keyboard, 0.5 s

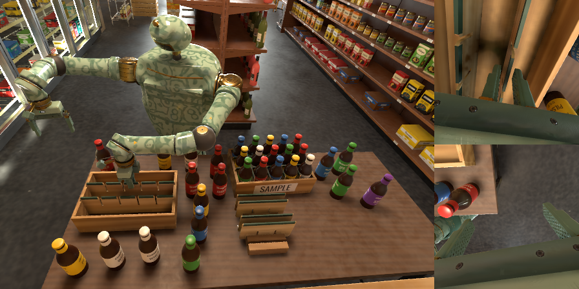R -610 629 745, 1 100 0, -97 1 -26, 110. L -303 784 619, 0 100 0, -7 0 100, 20. Base. Camera 898, 4 66 75, 100 -6 0

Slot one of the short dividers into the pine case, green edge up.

L> d88 r58 s26
